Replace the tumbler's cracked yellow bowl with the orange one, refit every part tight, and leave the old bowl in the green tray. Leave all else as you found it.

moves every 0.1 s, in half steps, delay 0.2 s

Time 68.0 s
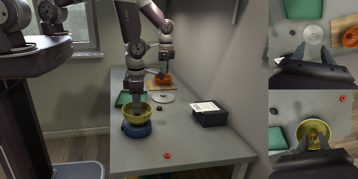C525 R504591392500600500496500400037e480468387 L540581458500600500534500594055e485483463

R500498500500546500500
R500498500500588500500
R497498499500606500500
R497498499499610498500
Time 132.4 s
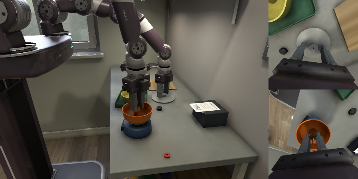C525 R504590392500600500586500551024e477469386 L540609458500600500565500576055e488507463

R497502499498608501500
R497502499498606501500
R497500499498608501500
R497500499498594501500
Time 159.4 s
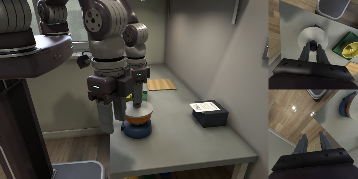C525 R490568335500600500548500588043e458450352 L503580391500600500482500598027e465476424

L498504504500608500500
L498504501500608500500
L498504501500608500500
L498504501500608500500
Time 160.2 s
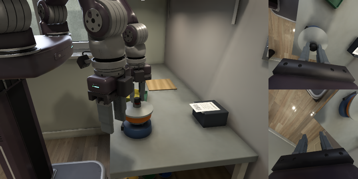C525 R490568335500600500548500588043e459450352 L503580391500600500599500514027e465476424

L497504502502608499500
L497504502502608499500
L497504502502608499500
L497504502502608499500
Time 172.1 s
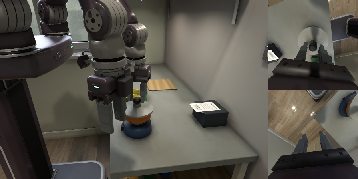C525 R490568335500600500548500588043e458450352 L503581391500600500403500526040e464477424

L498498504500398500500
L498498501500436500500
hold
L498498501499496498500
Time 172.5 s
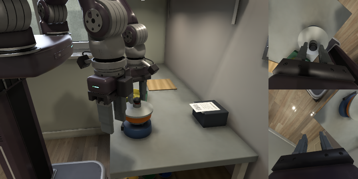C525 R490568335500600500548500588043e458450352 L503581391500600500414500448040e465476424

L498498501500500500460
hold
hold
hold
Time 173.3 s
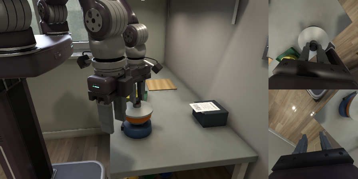C525 R490568335500600500548500588043e458450352 L503581391500600500419500442027e465476424

L497500502500608500500
L497502502500610500500
L497502502502610499500
L497502502502610499500
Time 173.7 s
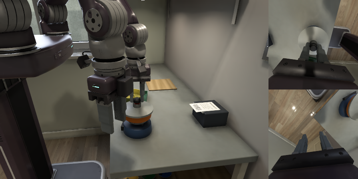C525 R490568335500600500548500588043e458450352 L503581391500600500402500522027e465476424

L497504502502610499500
L497504502502610499500
L497504502502608499500
L497504502503608501500
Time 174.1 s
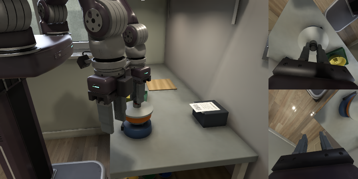C525 R490568335500600500548500588043e458450352 L503581391500600500442500582027e465476424

L497504502503610501500
L497504502503610501500
L497504502503610501500
L497504502502608499500
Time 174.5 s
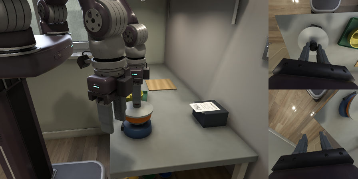C525 R490568335500600500548500588043e458450352 L503581391500600499531501595027e465476424

L497504502502608499500
L497504502502610499500
L497504502502608499500
L497504502502608499500
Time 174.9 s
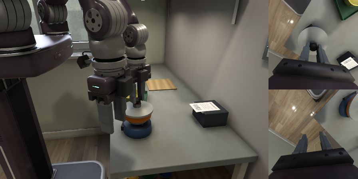C525 R490568335500600500548500588043e458450352 L503581391500600499591501540027e465476424

L497504502502610499500
L497502502502610499500
L497502502501610497500
L497502502501610497500
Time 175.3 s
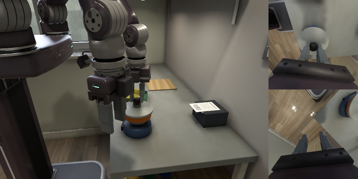C525 R490568335500600500548500588043e458450352 L503581391499600499591501459027e465477424

L497500502501610497500
L497500502501610497500
L497500502501610497500
L497498502500610500500
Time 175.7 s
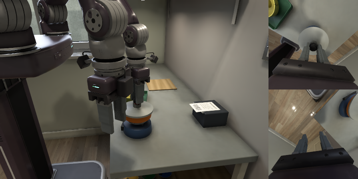C525 R490568335500600500548500588043e458450352 L503581391499600500541500409027e465477424

L497498502500602500500
L497498502500562500500
L497498502500520500500
hold
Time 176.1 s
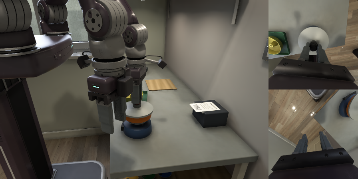C525 R490568335500600500548500588043e458450352 L503581391500600500457500410027e465476424

L497498502500500500500
hold
L497498502500500500513
hold
L497498502500498500500
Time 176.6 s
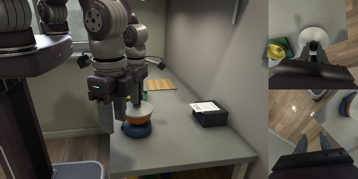C525 R490568335500600500548500588043e458450352 L503581391500600500453500412027e465476424

hold
L500498500500492500500
L498498501500454500500
L498498501499414498500
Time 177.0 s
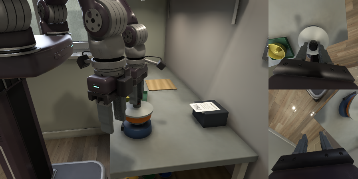C525 R490568335500600500548500588043e458450352 L503581391500600500453500411040e465476424

L498498501499396498500
L498498501500396500500
L498498501500394500500
L497498502500394500500
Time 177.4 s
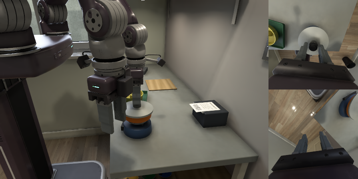C525 R490568335500600500548500588043e458450352 L503581391500600500506500400040e465476424

L497498502499392498500
L499498503499392498500
L498498501500396500500
L497498502500394500500
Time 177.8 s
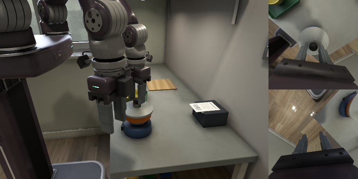C525 R490568335500600500548500588043e458450352 L503581391500600500583500444040e465476424

L497498502500394500500
L498498501497394499500
L498498501499394498500
L498498504500392500500
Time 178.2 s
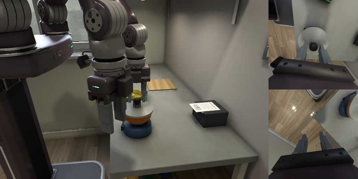C525 R490568335500600500548500588043e458450352 L503581391500600501599500511040e465476423

L498498501500394500500
L498498501499394498500
L498498501499394498500
L497498502497394499500
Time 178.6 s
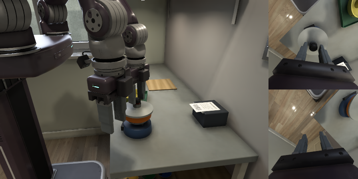C525 R490568335500600500548500588043e458450352 L503581391500600501560500580040e465477423

L497498502498394501500
L499498503500398500500
L499500503499422498500
L498498501499448498500
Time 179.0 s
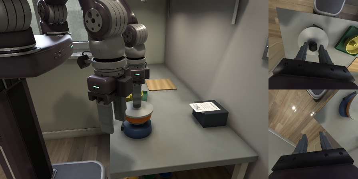C525 R490568335500600500548500588043e458450352 L503581391500600500483500599040e465476424

L498498501500474500500
L498498501500492500500
hold
L497498502500500500460
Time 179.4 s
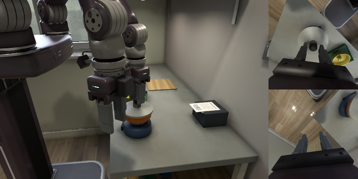C525 R490568335500600500548500588043e458450352 L503581391500600500443500582040e465477424

hold
hold
hold
hold
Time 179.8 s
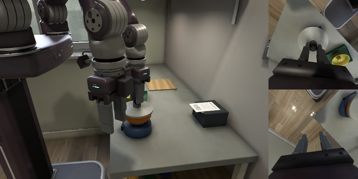C525 R490568335500600500548500588043e458450352 L503581391500600500443500582027e465477424

hold
L497506502
L497514502500508500500
L497518502500548500500
L497518502500588500500
L497520502500606500500
L497520502500610500500
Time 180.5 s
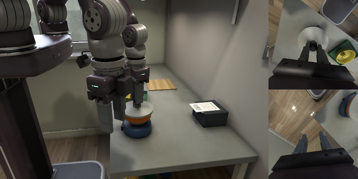C525 R490567335500600500548500588043e458450352 L503581391500600500465500594027e465477423

L497520502501608502500
L497522502501606502500
L497522502501588502500
L497522502501568502500
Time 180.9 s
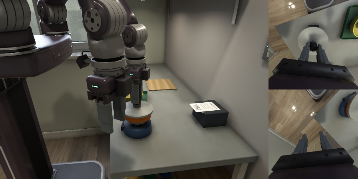C525 R489567335500600500548500588043e458450352 L503581391500600500552500585027e465477424

L497522502503558501500
L497522502503554501500
L497522502503534501500
hold
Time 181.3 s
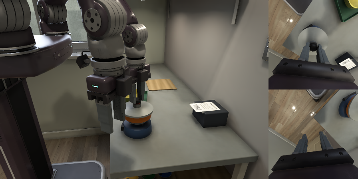C525 R489567335500600500548500588043e458450352 L503581391500600499582500558027e465477424

hold
L496522500500528500500
L496522500500546500500
L496522500500534500500
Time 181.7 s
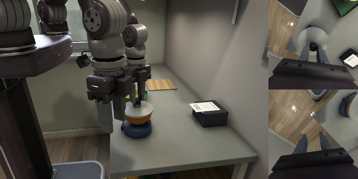C525 R489567335500600500548500588043e458450352 L503581391500600500587500548027e465477424

L496522500502516499500
hold
hold
L496522500501528502500
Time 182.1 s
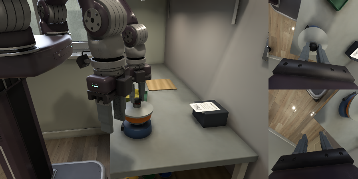C525 R490567335500600500548500588043e458450352 L503581391500600500595500532027e465477424

L496522500501548502500
L496522500500536500500
hold
hold
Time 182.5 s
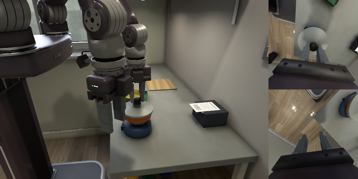C525 R490567335500600500548500588043e458450352 L503581391500600499599500512027e465477424

L496522500501528502500
L496522500503548501500
L497522502501538502500
L495520503500518500500
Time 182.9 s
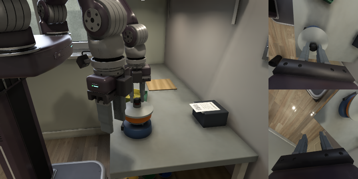C525 R490567335500600500548500588043e458450352 L503581391500600500600500496028e465477423

hold
hold
L495510503500504500524
L495502503
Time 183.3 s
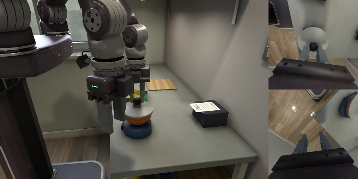C525 R490567335500600500548500588043e458450352 L503581390500600500600500490027e465477423

L498498501500504500500
hold
hold
hold
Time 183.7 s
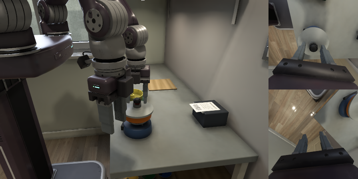C525 R490568335500600500548500588043e458450352 L503582391500600500599500489051e465477423

hold
L498498501
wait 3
L499482503500490500500
L499466503500480500500
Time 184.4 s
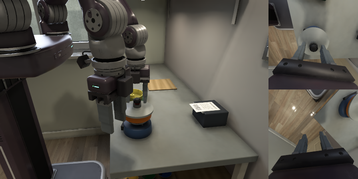C525 R490568335500600500548500588043e458450352 L503581391500600500599500489051e465477423

L494458506500474500500
L484458513500470500500
L466466529500468500500
L449476543500468500500
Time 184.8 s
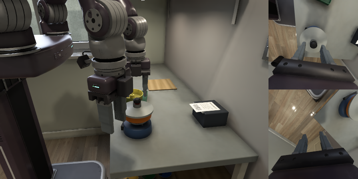C525 R490568335500600500548500588043e458450352 L502574391500600500600500504051e463472425

L438482555500468500500
L432484561500468500500
L432486561500470500500
L434488557501472502500
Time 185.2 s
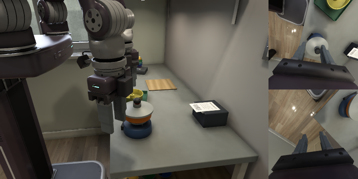C525 R490568335500600500548500588043e458450352 L489569403501600500595499532051e456458431

L448490545501476502500
L465492530501484502500
L482496516501492502500
L493498507
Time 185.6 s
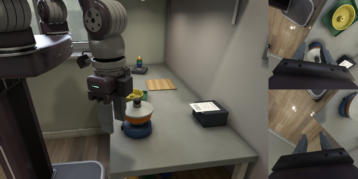C525 R490568335500600500548500588043e458450352 L478567413501600500588500548051e450451437

hold
hold
hold
hold
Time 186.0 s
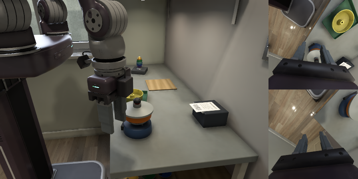C525 R490568335500600500548500588043e458450352 L478567413500600500587500549051e450451437

hold
hold
hold
hold
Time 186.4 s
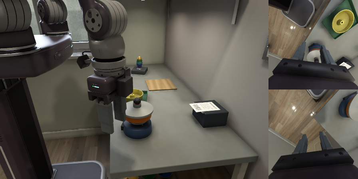C525 R490568335500600500548500588043e458450352 L478567413500600500587500549051e450451437

hold
hold
hold
hold
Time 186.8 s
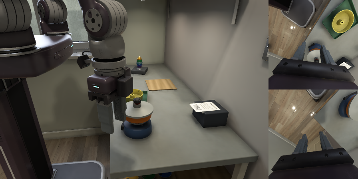C525 R490568335500600500548500588043e458450352 L478567413500600500587500549051e450451437

done
